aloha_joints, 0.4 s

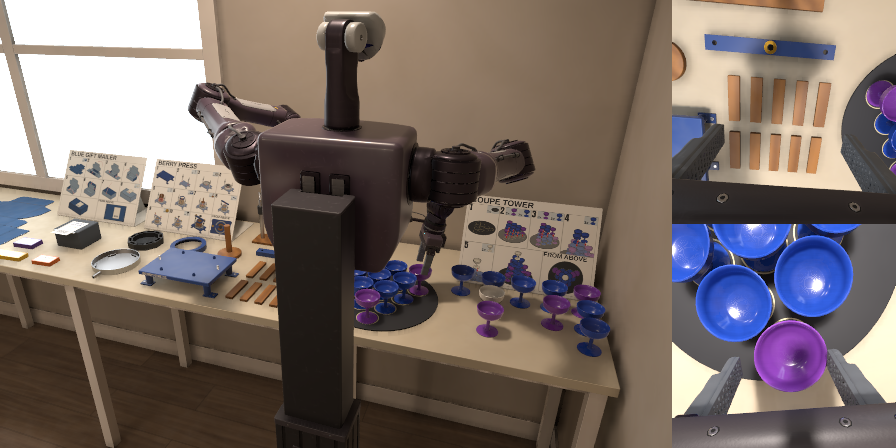R joints 84 25 -115 73 -56 12 -148, 529 -110 108, -7 19 -98, 94 33 0, 80. L joints 115 50 -131 86 -70 17 124, 532 356 265, 0 0 -100, 0 -100 0, 110. Torso joints 916. Base. Camera -888 -314 877, 86 30 -41, 33 -94 -1
[2.012, 0.864, -2.278, 1.497, -1.227, 0.304, 2.156, 1.00, 1.470, 0.433, -2.001, 1.279, -0.980, 0.215, -2.589, 0.72, 0.916, 0.000, 0.000, 0.000]

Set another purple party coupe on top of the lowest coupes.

[2.012, 0.864, -2.279, 1.495, -1.227, 0.305, 2.155, 1.00, 1.491, 0.700, -1.956, 1.549, -0.992, 0.100, -2.389, 0.87, 0.916, 0.000, 0.000, 0.000]
